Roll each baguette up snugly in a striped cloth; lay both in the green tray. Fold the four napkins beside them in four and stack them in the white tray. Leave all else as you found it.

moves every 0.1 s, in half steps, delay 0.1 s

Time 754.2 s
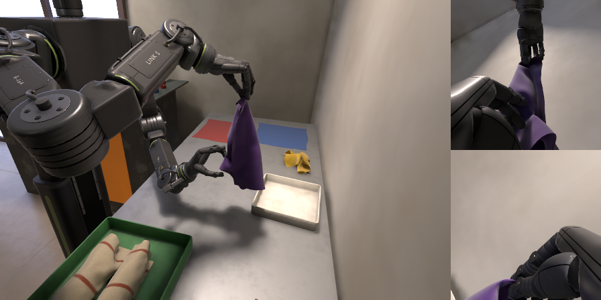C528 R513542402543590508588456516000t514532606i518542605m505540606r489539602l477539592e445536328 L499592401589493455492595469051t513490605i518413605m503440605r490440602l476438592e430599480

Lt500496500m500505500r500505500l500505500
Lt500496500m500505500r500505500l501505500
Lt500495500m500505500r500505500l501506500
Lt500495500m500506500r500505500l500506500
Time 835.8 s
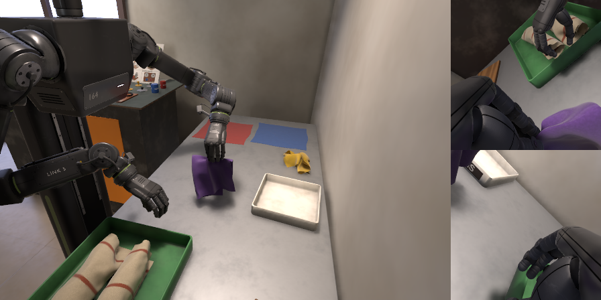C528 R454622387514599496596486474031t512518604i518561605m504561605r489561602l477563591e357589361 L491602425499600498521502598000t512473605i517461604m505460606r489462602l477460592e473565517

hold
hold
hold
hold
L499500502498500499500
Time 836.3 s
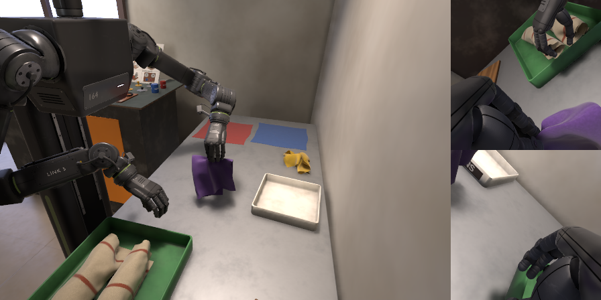C528 R454622387514599496596486474031t512518604i518561605m504561605r489561602l477563591e357589361 L491602425499600498521502598000t512473605i517461604m505460606r489462602l477460592e473565517

L499504502496500500500
L500508504493500500500
L500512507490500501500
L499518509487500502500
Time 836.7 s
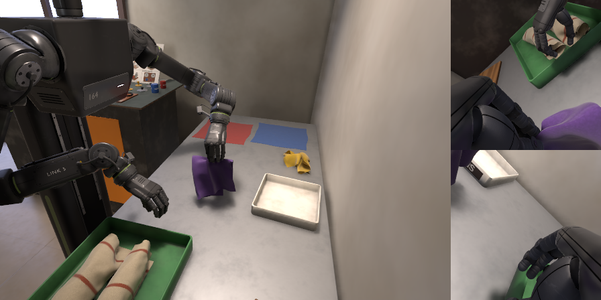C528 R454622387514599496596486474031t512518604i518561605m504561605r489561602l477563591e357589361 L491603425499600496521504598000t512473605i517461604m505460606r489462602l477460592e472565518

L499524509486500504500
L500526507486500504500
L500528504486500504500
L498530499489500503500
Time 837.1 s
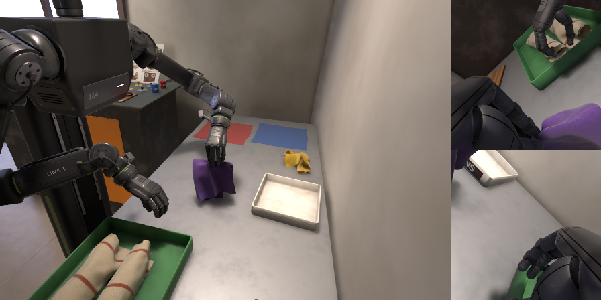C528 R454622387514599496596486474031t512518604i518561605m504561605r489561602l477563591e357589361 L492606426497599489521512597000t512473605i517461604m505460606r489462602l477460592e469567520

L495530492493500500500
L494528487
L493526484
L493528484
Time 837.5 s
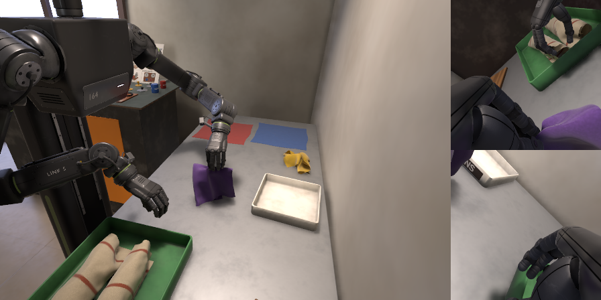C528 R454622387514599496596486474031t512518604i518561605m504561605r489561602l477563591e357589361 L491611425496599484520517596000t512473605i517461604m505460606r489462602l477460592e467569520

L493528484501500498500
L494528487503500499500
L494526487
L494524490503500499500
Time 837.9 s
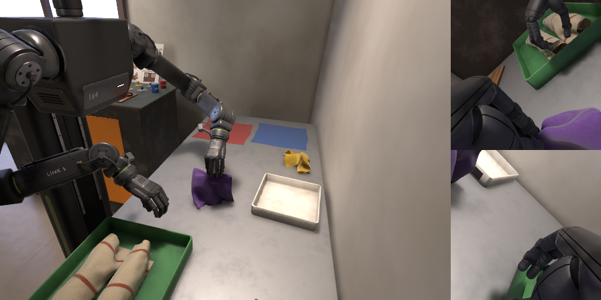C528 R454622387514599496596486474031t512518604i518561605m504561605r489561602l477563591e357589361 L491616422497599484521516596000t512473605i517461604m505460606r489462602l477460592e467572517

L496520491504500498500
L497514494
L499508495503500499500
hold
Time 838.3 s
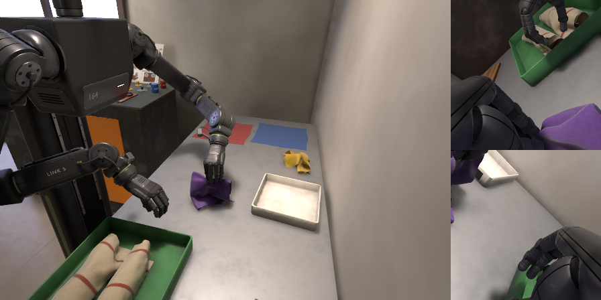C528 R454622387514599496596486474031t512518604i518561605m504561605r489561602l477563591e357589361 L490620421497599486521514597000t512473605i517461604m505460606r489462602l477460592e467573515

L498502499
L497500501
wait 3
R499500502500498500500t500494500i500506500m500506500r500506500l500506500
R501502503499494502500t500492500i500507500m500508500r500508500 L499498502
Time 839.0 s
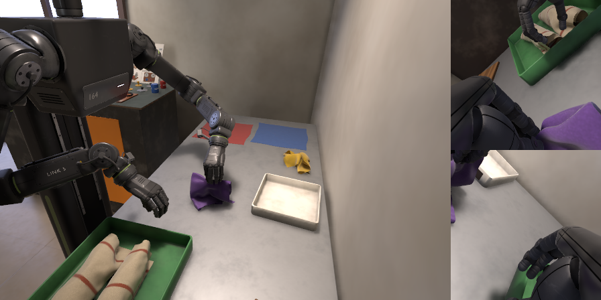C528 R454622387514599496596486474031t512518604i518561605m504561605r489561602l477563591e357589361 L490621421497599487521514597000t512473605i517461604m505460606r489462602l477460592e467573515

R506502506499486502500 L500498504497500501500
R510504506499480502500l500503500 L500498507
R516504509501472503500 L501500510496500500500
R517506510501468503500 L502500513496500500500
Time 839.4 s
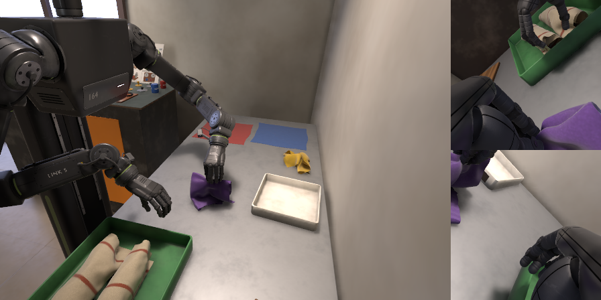C528 R455623387513599497597486481045t512511604i518568605m504569605r489568602l477569591e359589359 L490621421497599486521515597000t512473605i517461604m505460606r489462602l477460592e467573515

R521508512499462502500 L502500513496500500500
R521508512499460502500 L503500515495500501500
R522508513499458502500 L503500515
R521508515501458503500 L503500515495500501500
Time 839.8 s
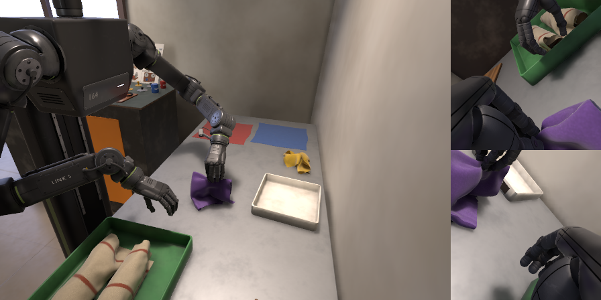C528 R458624389512599498599488501046t512510604i518568605m504569605r489569602l477571591e365588351 L491621423497598483521517596000t512473605i517461604m505460606r489462602l477460592e465573517

R523506516501458503500 L503498515
R523508516501458503500 L503498515495500501500
R522508513499458502500 L503498515495500501500
R522508513499458502500 L503500515495500501500
